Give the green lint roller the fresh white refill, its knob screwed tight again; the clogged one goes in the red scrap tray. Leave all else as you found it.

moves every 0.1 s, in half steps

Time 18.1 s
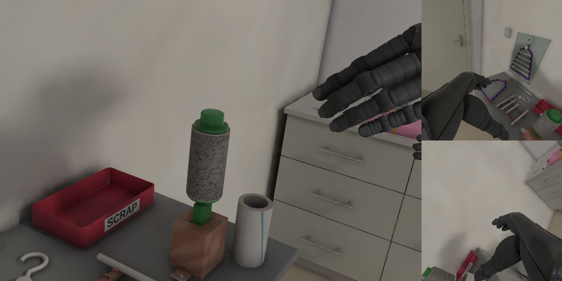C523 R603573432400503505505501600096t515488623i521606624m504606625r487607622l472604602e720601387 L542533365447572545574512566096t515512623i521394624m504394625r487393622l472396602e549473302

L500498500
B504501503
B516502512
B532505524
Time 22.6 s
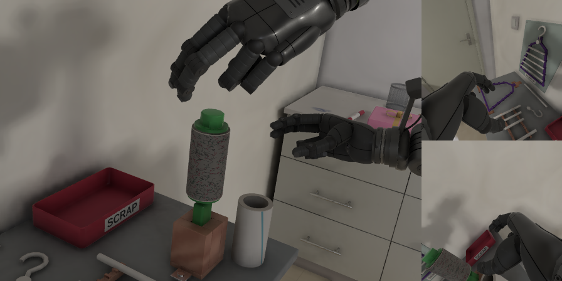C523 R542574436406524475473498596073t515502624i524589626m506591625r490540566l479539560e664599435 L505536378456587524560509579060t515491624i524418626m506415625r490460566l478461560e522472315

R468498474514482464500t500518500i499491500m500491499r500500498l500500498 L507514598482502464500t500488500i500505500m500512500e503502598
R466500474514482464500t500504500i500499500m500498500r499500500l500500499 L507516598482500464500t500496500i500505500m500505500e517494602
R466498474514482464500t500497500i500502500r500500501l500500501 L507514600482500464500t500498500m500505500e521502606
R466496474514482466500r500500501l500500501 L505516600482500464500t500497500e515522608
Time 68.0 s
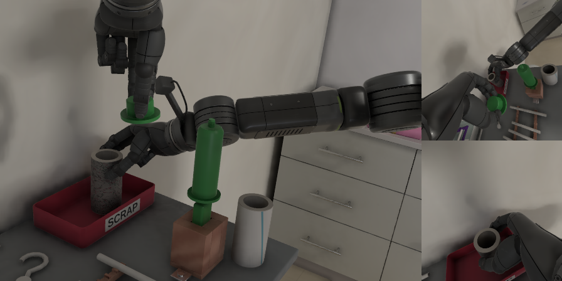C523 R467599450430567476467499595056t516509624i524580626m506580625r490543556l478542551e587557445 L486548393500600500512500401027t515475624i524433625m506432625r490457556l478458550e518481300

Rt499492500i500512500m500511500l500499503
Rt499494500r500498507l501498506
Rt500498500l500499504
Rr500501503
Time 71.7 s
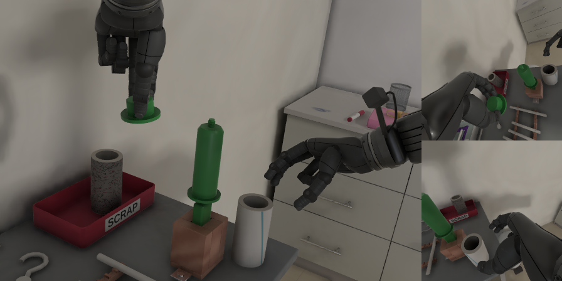C523 R542591425434572476465500594071t515504625i524590626m506589625r490540566l478539560e630567473 L486548393500600500512500401027t513475624i524433625m506432625r490457556l478458550e518481300

R458534484t500499500i500501500m501500500r500501500l500501500 Lt502490498
R458534484t500504500i500498500m500498500e468512476
R466526486t500499500m500501500r500500501l501500501e472508482
R474520490e478506486
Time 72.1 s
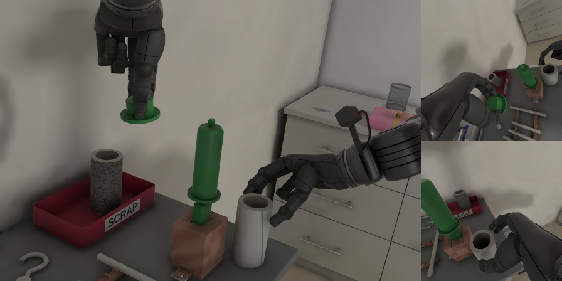C523 R533598422435572476465500594066t515507625i524589626m506587625r490541566l478539560e624570469 L486548393500600500512500401027t514475624i524433625m506432625r490457556l478458550e518481300

R482516492m500501500e486506486
R490508494
R498502498
hold
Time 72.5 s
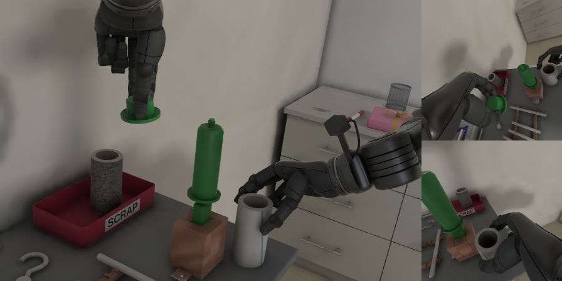C523 R531600420435572476465500594067t515506625i524589626m506588625r490540566l479539560e622571467 L486548393500600500512500401027t514475624i524433625m506432625r490457556l478458550e518481300

hold
Rt500502500i500498500m500497500
Rt500504500i500496500m500495500
Rm500495500
Rt500504500i500496500m500495500
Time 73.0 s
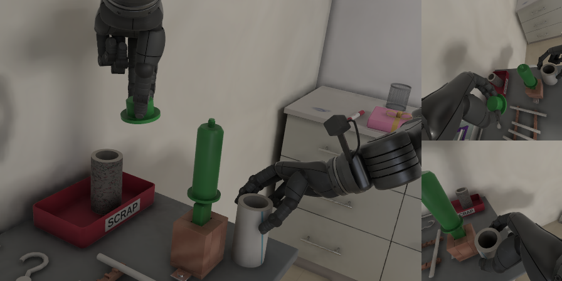C523 R531600421435572476465500594060t515509625i523585626m506583625r490540566l479539560e622571467 L486548393500600500512500401027t514475624i524433625m506432625r490457556l478458550e518481300

Rt500504500i500496500m500495500
Rt500504500i500496500m500495500
Rt500504500i500496500m500495500
Rt500504500i500495500m500495500
Rt500499500i500495500m500501500
Ri500495500m500501500
